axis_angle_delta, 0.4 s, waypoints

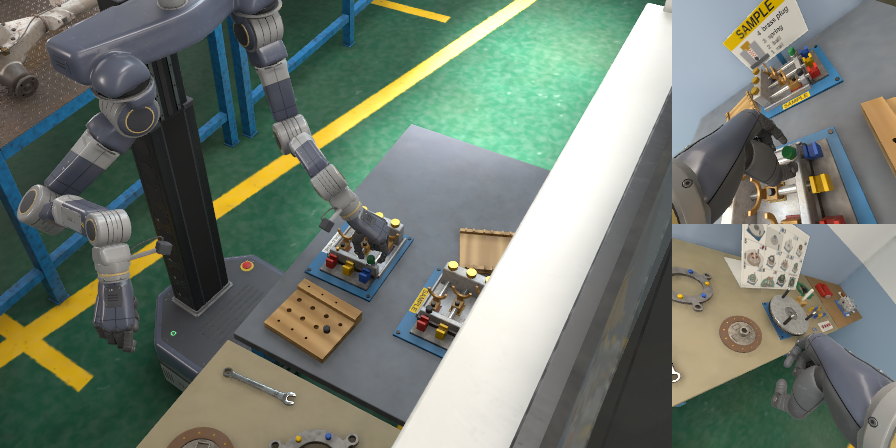R 356 -521 221, 0 0 -100, 67 -75 0, 10, tips 18 29 106, 18 65 108, 6 43 74, -10 40 66, -21 39 59. L 542 53 71, 0 -1 -100, -95 -31 0, 19, tips 16 -23 124, 15 -71 126, 6 -43 74, -10 -39 65, -21 -39 59. Base. Camera 1178 -912 1358, -43 56 -71, 80 60 -2

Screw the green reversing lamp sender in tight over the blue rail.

right position: 0.0 0.0 0.0; rotation: -0.71 -0.66 0.26 0.1; gripper: 1.0; thumb: 0.0 0.0 0.0; index: 0.0 0.0 0.0; middle: 0.0 0.0 0.0; ring: 0.0 0.0 0.0; little: 0.1 0.0 0.0
left position: 0.0 -0.1 0.0; rotation: 0.01 0.00 1.00 51.2; gripper: 1.1; thumb: -0.1 -0.5 0.0; index: 0.0 0.7 0.0; middle: 0.0 0.0 0.0; ring: 0.0 -0.1 0.1; little: 0.0 0.0 0.0
base: 0.0 0.0 0.0
